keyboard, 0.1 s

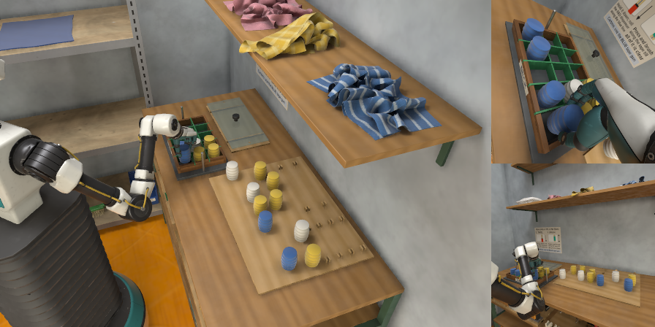R -247 1017 1272, 3 100 0, 43 -1 90, 44, tips 15 11 124, 24 70 125, 7 71 125, -10 43 56, -22 42 51. Base. Camera 1116, 0 65 76, 100 0 0

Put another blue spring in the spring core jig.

> f7 x15
